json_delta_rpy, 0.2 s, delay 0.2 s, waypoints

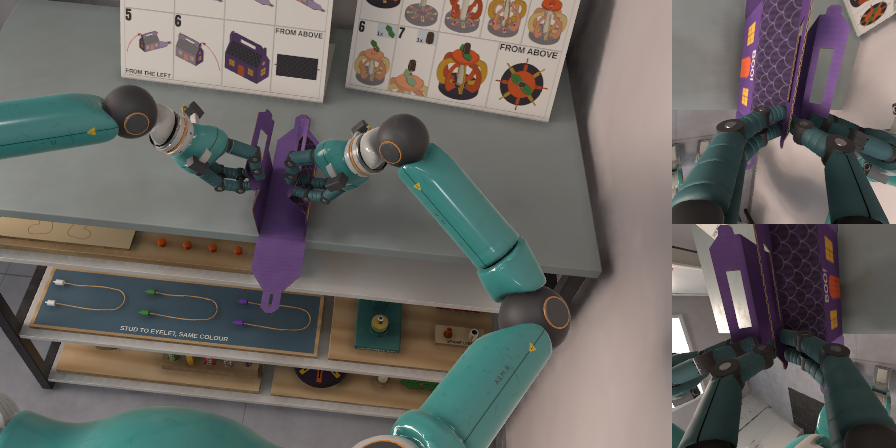R 578 -64 134, 22 65 -73, -9 -73 -68, 0, tips 0 -9 144, 12 2 144, -12 6 144. L 578 5 137, 25 -64 -73, 12 -72 68, 0, tips 0 7 144, 12 -4 145, -12 -7 146. Base. Camera -140 -169 970, 61 3 -79, 11 -99 5

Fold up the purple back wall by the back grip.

{"right": {"position": {"x": 1.2, "y": -50.0, "z": -4.6}, "rotation": {"roll": 4.3, "pitch": 0.1, "yaw": 0.2}, "thumb": {"thumb_x": 0.0, "thumb_y": -3.6, "thumb_z": 0.1}, "index": {"index_x": 0.0, "index_y": 3.0, "index_z": 0.3}, "middle": {"middle_x": 0.0, "middle_y": 2.9, "middle_z": 0.3}}, "left": {"position": {"x": -0.1, "y": 49.8, "z": -4.4}, "rotation": {"roll": -4.6, "pitch": -0.3, "yaw": 0.0}, "thumb": {"thumb_x": 0.0, "thumb_y": 3.5, "thumb_z": 0.5}, "index": {"index_x": 0.0, "index_y": -3.0, "index_z": 0.2}, "middle": {"middle_x": 0.0, "middle_y": -3.1, "middle_z": 0.4}}, "base": {"forward": 0.4, "left": -0.3, "turn_left": 0.0}}
